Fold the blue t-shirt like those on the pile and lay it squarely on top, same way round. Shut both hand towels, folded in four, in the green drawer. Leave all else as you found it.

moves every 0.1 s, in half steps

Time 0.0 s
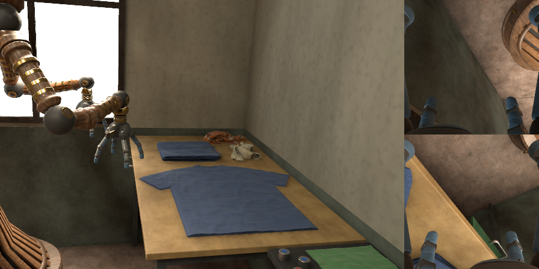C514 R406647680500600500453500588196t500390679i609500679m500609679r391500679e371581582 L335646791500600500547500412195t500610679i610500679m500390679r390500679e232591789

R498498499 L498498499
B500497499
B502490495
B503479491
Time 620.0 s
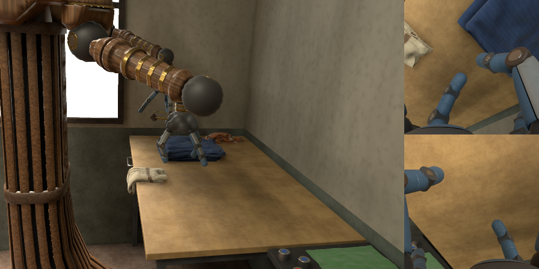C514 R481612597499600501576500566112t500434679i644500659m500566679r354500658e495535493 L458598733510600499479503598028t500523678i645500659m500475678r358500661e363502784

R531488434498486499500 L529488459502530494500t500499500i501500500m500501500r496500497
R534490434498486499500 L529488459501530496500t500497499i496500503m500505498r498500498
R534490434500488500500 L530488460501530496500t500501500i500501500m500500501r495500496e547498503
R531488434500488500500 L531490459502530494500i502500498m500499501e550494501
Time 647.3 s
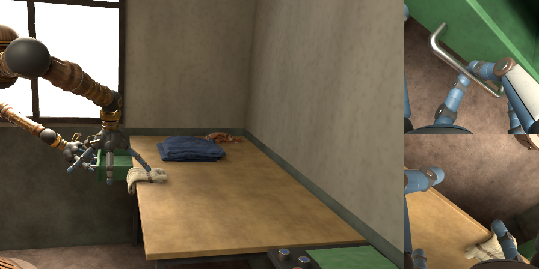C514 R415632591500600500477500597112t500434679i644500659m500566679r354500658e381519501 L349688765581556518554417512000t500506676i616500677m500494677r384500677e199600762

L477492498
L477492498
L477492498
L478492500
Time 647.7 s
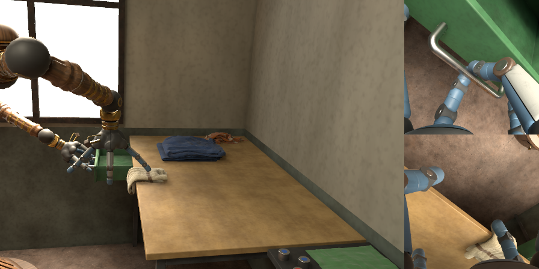C514 R415632591500600500477500597112t500434679i644500659m500566679r354500658e381519501 L346688765581556518554417512000t500506676i616500677m500494677r384500677e197600761

L478492500
L478492500
L476492500
L476492500
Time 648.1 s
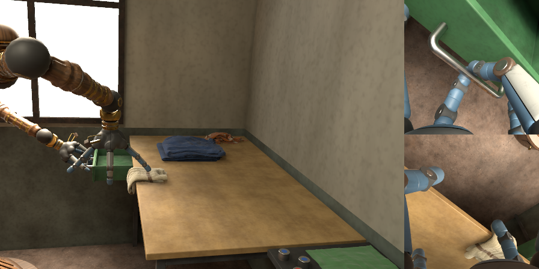C514 R415632591500600500477500597112t500434679i644500659m500566679r354500658e381519501 L344688764581556518554417512000t500506676i616500677m500494677r384500677e195600760

L477492498
L478492500
L478492500
L476492500
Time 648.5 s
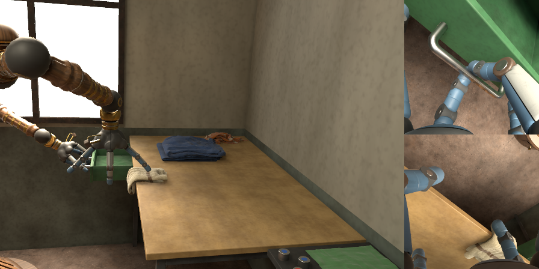C514 R415632591500600500477500597112t500434679i644500659m500566679r354500658e381519501 L342688764581556518554417512000t500506676i616500677m500494677r384500677e192600760

L476492500
L477492501
L478492500
L477492498
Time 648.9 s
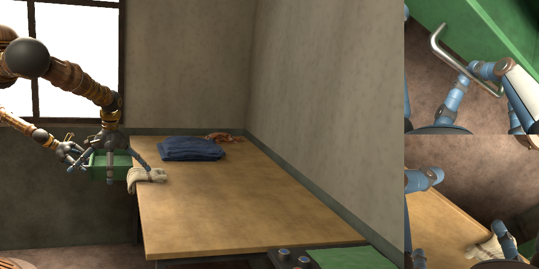C514 R415632591500600500477500597112t500434679i644500659m500566679r354500658e381520501 L339688763581556518554417512000t500506676i616500677m500494677r384500677e190600759

L476492500
L476492500
L477492501
L478492500e483494496
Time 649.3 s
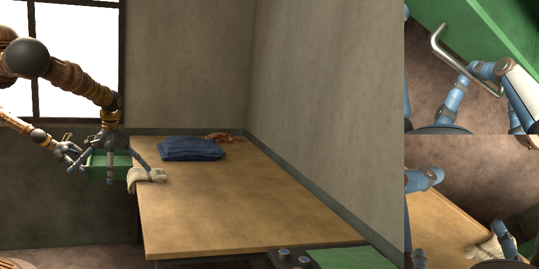C514 R415632591500600500477500597112t500434679i644500659m500566679r354500658e381520501 L337688763581556517554417512000t500506676i616500677m500494677r384500677e188600758

L477492501e483496496
L476492500e482494497
L476492500e484492499
L477492501e485492497
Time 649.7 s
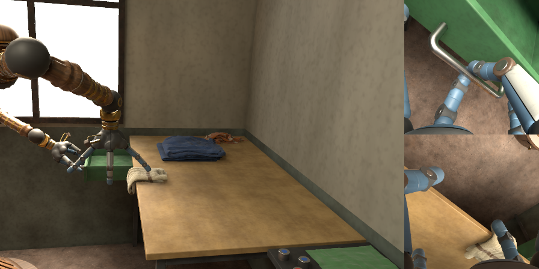C514 R415632591500600500477500597112t500434679i644500659m500566679r354500658e381520501 L334688762581556518554417512000t500506676i616500677m500494677r384500677e185600757

L477492501e485492497
L476494500e484492499
L476492500e484492499
L476492500e484490499
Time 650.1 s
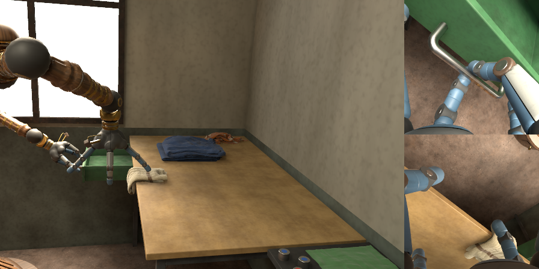C514 R415632591500600500477500597112t500434679i644500659m500566679r354500658e381520501 L332688762581556517554417512000t500506676i616500677m500494677r384500677e183600756

L477492501e485492497
L477492501e485492497
L477492501e484492499
L476492500e484490499
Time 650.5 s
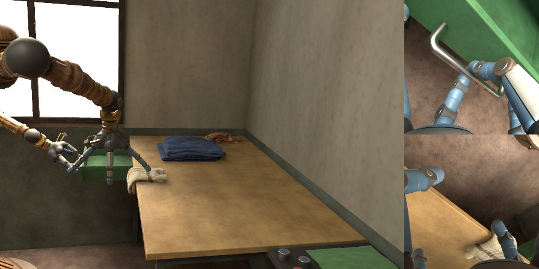C514 R415632591500600500477500597112t500434679i644500659m500566679r354500658e381520501 L330688761581556517554417512000t500506676i616500677m500494677r384500677e180599755

L476492500e485490497
L477492501e485492497
R496498499 L477492501e485492497
L476492500e485492497
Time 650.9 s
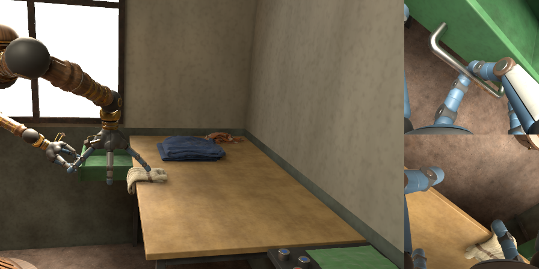C514 R415632591500600500477500597112t500434679i644500659m500566679r354500658e381520501 L327688761581556518554417512000t500506676i616500677m500494677r384500677e178599754

L476492500e483492496
L477492501e485492497
L477492501e485490497
L477492501e485490497
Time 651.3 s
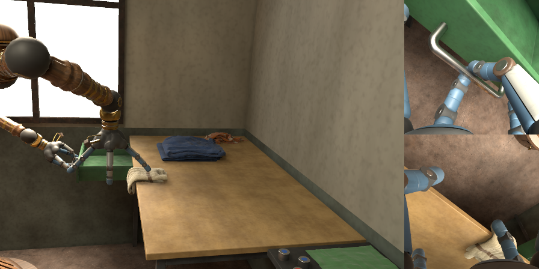C514 R415632591500600500477500597112t500434679i644500659m500566679r354500658e381519501 L325688760581556517554417512000t500506676i616500677m500494677r384500677e176599753

Le488492499
hold
hold
hold
L497498500
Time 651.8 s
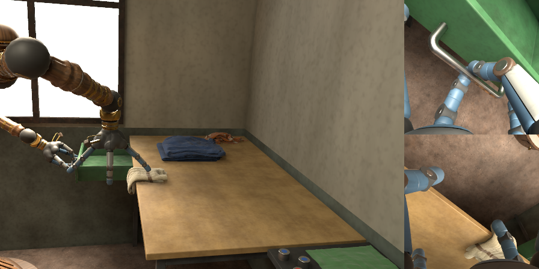C514 R415632591500600500477500597112t500434679i644500659m500566679r354500658e381520502 L324688760581556517554417512000t500506676i616500677m500494677r384500677e175598752

hold
Lt499481486m502532473
hold
Lt499483488m501527478
Lt500492495m501513491
Lt500501500m500499500
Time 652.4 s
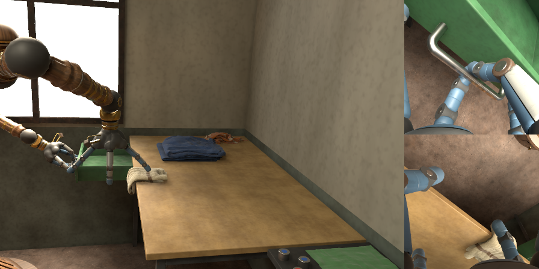C514 R415632591500600500477500597112t500434679i644500659m500566679r354500658e381520502 L325688760581556518554417512000t500504675i616500677m500497675r384500677e176599752

Lt500503500m500498500
Lt500503499m500497499
Lt500503499m500498499
Lt500504499m500497499
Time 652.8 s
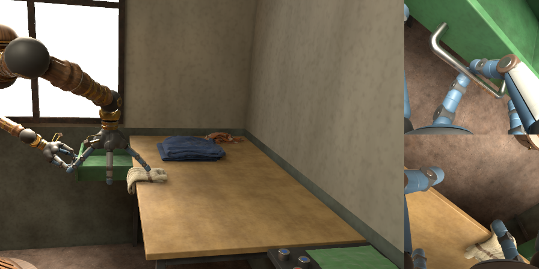C514 R415632591500600500477500597112t500434679i644500659m500566679r354500658e381520502 L324688760581556518554417512000t500509676i616500677m500491677r384500677e175599752

Lt500512501i515500492m500488500r486500493
Lt500516502i517500491m500484501r483500491
L498498499t500511503i517500490m500485502r483500490
Lt500504502i514500490m500493502r484500489
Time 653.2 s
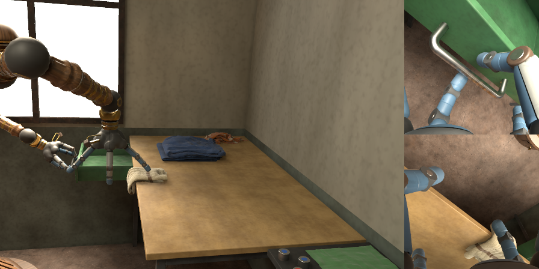C514 R415632591500600500477500597112t500434679i644500659m500566679r354500658e381520502 L324687760581556518554417512029t500524678i633500668m500476678r368500668e175599752

Li511500491m500499502r486500490
Li511500491r489500492
hold
Lt500499500i505500496m500502500r498500498
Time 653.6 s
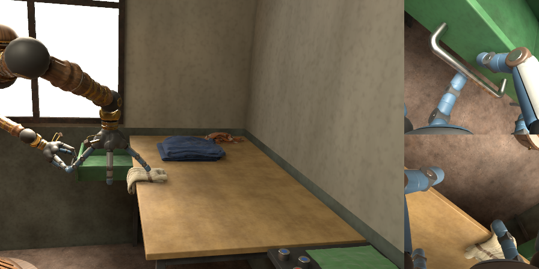C514 R415632591500600500477500597112t500434679i644500659m500566679r354500658e381520502 L324687760581556518554417512028t500524679i644500659m500476679r355500659e175599752

hold
hold
Lr497500497
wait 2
L484492499
L465484498
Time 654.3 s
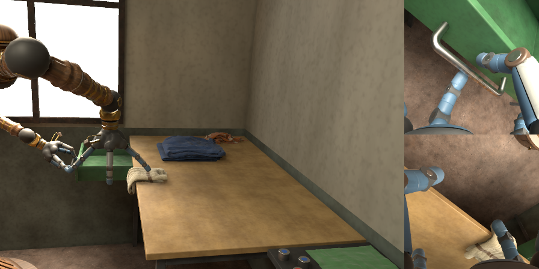C514 R415632591500600500477500597112t500434679i644500659m500566679r354500658e381520502 L322686760581556518554417512026t500523679i646500657m500477679r356500660e174598752

L459480496
L464480492
L472478491
L480476493
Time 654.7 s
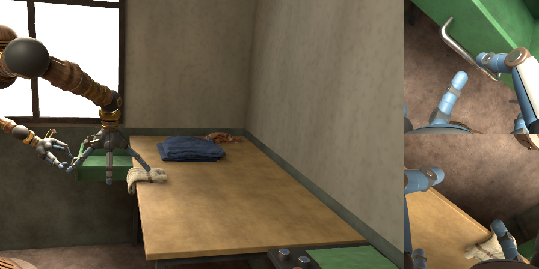C514 R415632591500600500477500597112t500434679i644500659m500566679r354500658e381520502 L315682758581556518554417512026t500523679i646500657m500477679r356500660e167593750

L486472492501502498500
L491468491501502496500
L495462489500500493500
L499458487502500494500
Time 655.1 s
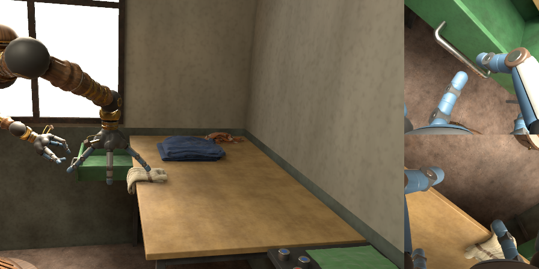C514 R415632591500600500477500597112t500434679i644500659m500566679r354500658e381520502 L313674756583553518552415511026t500523679i646500657m500477679r356500660e163590749

L503454482503500492500
L504454481501500491500
L505456482501500491500e484506484
L508460481503500492500e489508485
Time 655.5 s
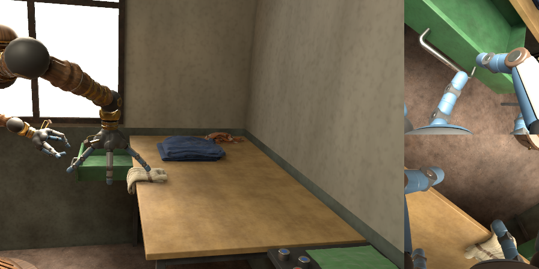C514 R415632591500600500477500597112t500434679i644500659m500566679r354500658e381520502 L315665752586548519547412510026t500523679i646500657m500478679r356500660e159590747

L509464480501500491500e491512484
L512466479500500493500e495514487
L516468477500502493500
L518470478503502492500
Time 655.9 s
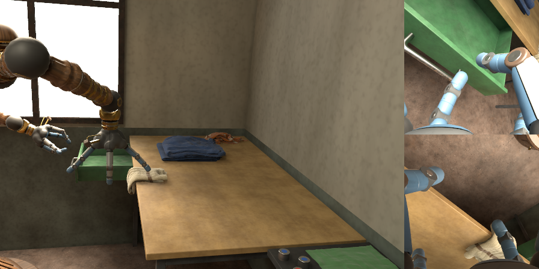C514 R415632591500600500477500597112t500434679i644500659m500566679r354500658e381520502 L318657748588543518542410509026t500523679i646500657m500478679r356500660e158592744

L519472477503500492500
L522474476501500491500
L524476476500500493500
L526476474502500494500
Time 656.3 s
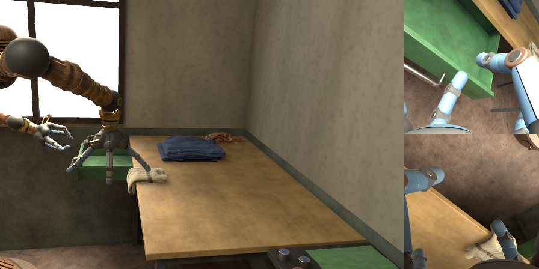C514 R415632591500600500477500597112t500434679i644500659m500566679r354500658e381520502 L324652743590538519538408508026t500523679i646500657m500478679r356500660e160597742

L527480475502500494500
L527482475500500493500
L527482475500500493500
L527484475502500494500e521534488
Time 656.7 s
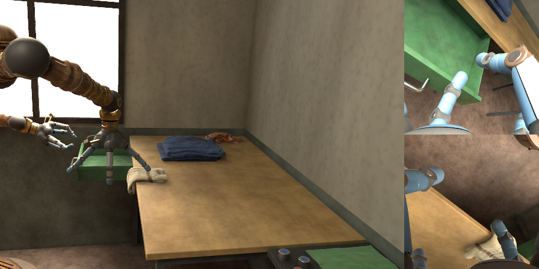C514 R415632591500600500477500597112t500434679i644500659m500566679r354500658e381520502 L330648737592534519533406507026t500523679i646500657m500478679r356500660e164603741

L528488478502500494500
L527488480502500494500
L518492485
hold
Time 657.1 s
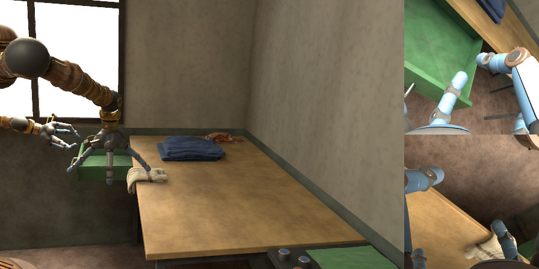C514 R415632591500600500477500597112t500434679i644500659m500566679r354500658e381520502 L336646734593531520531405506026t500523679i646500657m500478679r356500660e169609739

hold
L506498485t500501500m500498500
L516500467500500497500t500507500m500493500
L521500459t500512500m500487500
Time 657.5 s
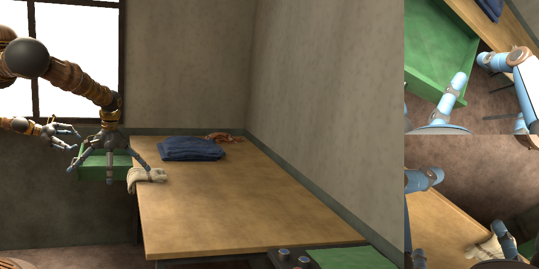C514 R415632591500600500477500597112t500434679i644500659m500566679r354500658e381520502 L338646729593530520530405506033t500527679i646500657m500474679r356500660e171612738

L521500459500500497500t500516500m500483500e523538477
L521500459501500496500t500518500m500481500e524540473
L523500457t500518500m500481500e526538477
L522502454501500498500t500518500m500481500
